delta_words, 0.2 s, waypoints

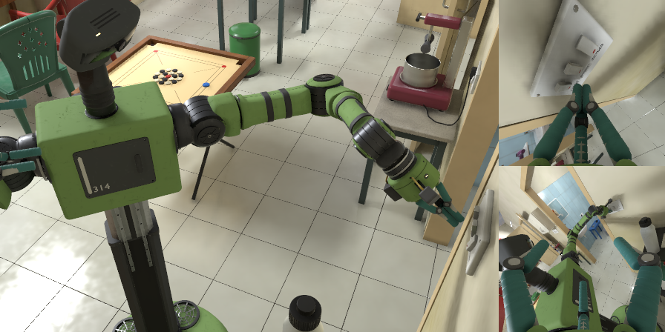R -339 457 587, 95 7 32, 31 8 -95, 102. L 398 692 632, 72 59 -36, -65 40 -65, 2. Camera 1990, 0 66 75, 100 1 0

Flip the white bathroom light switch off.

R right 0 L right 17 up 10 away 15 tipaway 0 close 2
